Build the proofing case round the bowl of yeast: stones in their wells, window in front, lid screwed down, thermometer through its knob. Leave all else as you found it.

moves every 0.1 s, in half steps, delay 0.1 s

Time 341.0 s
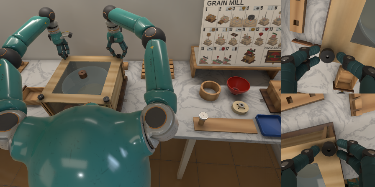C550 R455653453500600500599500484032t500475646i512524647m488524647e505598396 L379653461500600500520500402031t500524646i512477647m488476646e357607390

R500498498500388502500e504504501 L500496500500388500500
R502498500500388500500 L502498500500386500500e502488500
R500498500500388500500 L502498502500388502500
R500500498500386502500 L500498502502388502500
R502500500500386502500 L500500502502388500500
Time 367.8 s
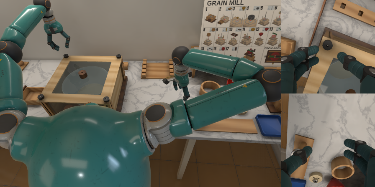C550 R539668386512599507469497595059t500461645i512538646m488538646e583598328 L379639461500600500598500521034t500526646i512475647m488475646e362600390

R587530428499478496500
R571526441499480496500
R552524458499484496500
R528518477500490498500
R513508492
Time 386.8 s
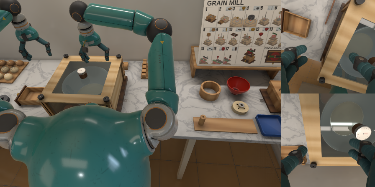C550 R440629414499599512400499503079t500451646i512547647m488547647e512588392 L364627424500600501598500521079t500549646i512452647m488452647e327595363

R603480494492500499500e586502479 L479490447
R600482493492500499500e584490467 L487498470
R594486494492500499500e577486462
R574492495494500499500e560494469
R552504497494500499500e540504483
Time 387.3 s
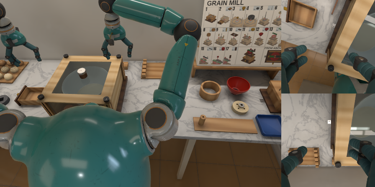C550 R467624413499600504400499503079t500451646i512547647m488547647e535586385 L359624411500600501598499521079t500549646i512452647m488452647e321594352

R528506499
hold
hold
hold
hold
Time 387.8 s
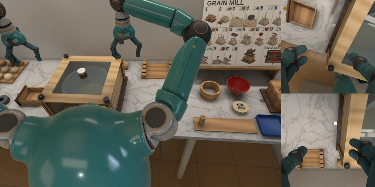C550 R474625412499600501400499503079t500451646i512547647m488547647e541587383 L359624411500600500598500521079t500549646i512452647m488452647e321594353

hold
hold
hold
hold
hold
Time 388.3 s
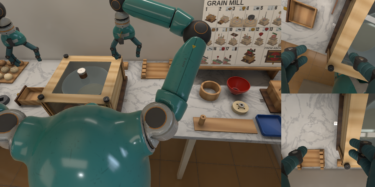C550 R474625412499600501400499503079t500451646i512547647m488547647e541587383 L359624411500600500598500521079t500549646i512452647m488452647e321594353

hold
hold
hold
hold
hold
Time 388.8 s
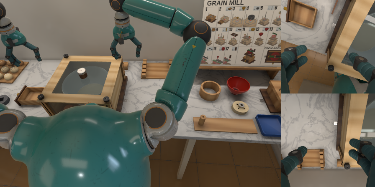C550 R474625412499600501400499503079t500451646i512547647m488547647e541587383 L359624411500600500598500521079t500549646i512452647m488452647e321594353

done
